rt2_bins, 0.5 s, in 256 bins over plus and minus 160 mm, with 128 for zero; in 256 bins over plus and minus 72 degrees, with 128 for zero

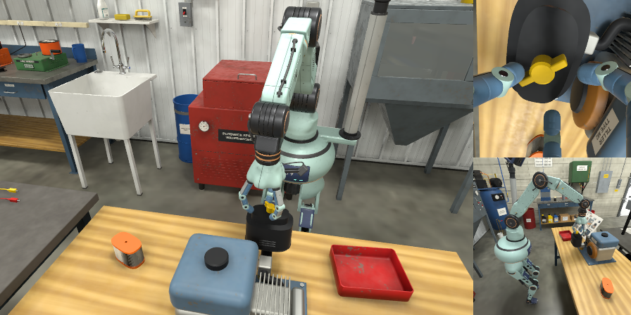R 536 -20 231, -1 0 -100, 99 -15 -1, 54, tips 0 -37 147, 30 17 147, -30 17 146. Base. Camera 1132 89 740, -82 -26 -51, -30 95 1

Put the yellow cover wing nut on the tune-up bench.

0 119 145 127 128 128 128 161 128 128 128 128 128 128 128 128 128 128 128 128
